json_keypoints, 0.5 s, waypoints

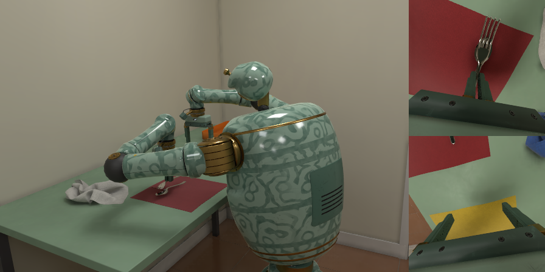R 569 -87 129, -1 -1 -100, 96 29 -1, 110. L 463 167 54, -1 1 -100, 93 38 -1, 7. Base. Camera -639 934 548, 73 -64 -24, -67 -75 -5
{"right": {"points": [569.5, -85.2, 248.7, 506.6, -105.7, 129.4, 631.1, -68.3, 128.1]}, "left": {"points": [464.2, 165.8, 173.6, 475.3, 171.9, 53.5, 450.5, 161.9, 53.7]}, "base": [0.0, 0.0, 0.000]}

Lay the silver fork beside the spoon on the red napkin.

{"right": {"points": [569.3, -84.9, 248.9, 506.3, -105.3, 129.6, 630.8, -67.9, 128.3]}, "left": {"points": [466.4, 152.0, 157.7, 475.3, 155.9, 37.6, 455.9, 149.8, 37.7]}}
